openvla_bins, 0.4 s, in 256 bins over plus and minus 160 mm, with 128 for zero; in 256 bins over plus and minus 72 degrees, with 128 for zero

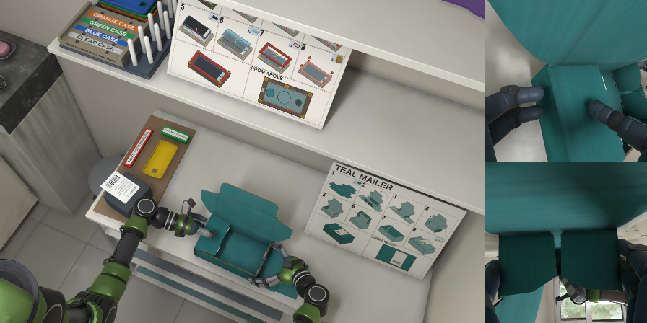R 60 333 1393, -82 -7 57, -39 80 -45, 126, tips 0 -83 140, 12 64 147, -12 64 149. L -107 220 1419, 67 19 72, 64 33 -69, 47, tips 0 32 129, 12 -31 131, -12 -32 131. Base. Camera 1407, 5 -50 -87

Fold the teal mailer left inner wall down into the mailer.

128 128 128 128 128 128 233 128 128 128 128 128 128 128 128 128 128 130 128 128 127 128 95 128 128 128 128 128 128 128 128 128 128 128 128
